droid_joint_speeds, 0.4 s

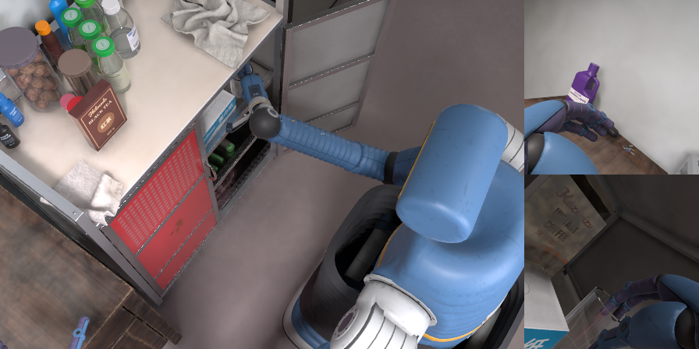R joints 24 12 -24 118 -44 -91 52, 717 -241 687, 39 -36 -85, 64 -56 53, 44, tips 15 30 145, 25 86 145, 5 92 145, -9 29 61. L joints 23 53 49 133 62 -90 89, 509 587 1169, 78 -53 -34, -57 -82 -3, 116, tips 15 27 139, 23 -111 142, 6 -111 142, -11 -111 137. Torso joints 222. Camera 150 465 2085, 24 -33 -91, -81 -59 0

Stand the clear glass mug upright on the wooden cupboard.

[-0.16, 0.39, 0.10, 0.25, 0.72, 0.52, -0.19, 0.63, 0.000, -0.001, -0.002, -0.005, 0.006, -0.006, -0.001, -0.002, -0.004, 0.000, 0.000, 0.000, 0.00, 0.00, 0.00, 0.00, 0.00, 0.00, 0.00, 0.00, 0.000, 0.000, 0.000, 0.000, 0.000, 0.000, 0.000, 0.000, 0.000, 0.000, 0.000, 0.000, -0.001]
